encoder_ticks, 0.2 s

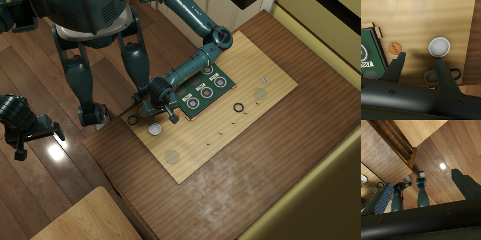R joints 105 40 -87 84 -79 104 -135, 509 -219 1095, 0 0 -100, 0 -100 0, 110. L joints 56 37 -63 108 65 -102 66, 425 155 868, 0 1 -100, 9 -100 -1, 56. Torso joints 383. Base. Camera 981 52 2141, -38 12 -92, 27 96 1
3248,2501,1058,2999,1144,3231,517,110,2680,2475,1336,3278,2791,882,2805,56,383,0,0,2048

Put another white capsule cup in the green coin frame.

3247,2501,1058,3000,1144,3230,518,110,2693,2406,1319,3202,2765,895,2797,56,384,0,0,2048
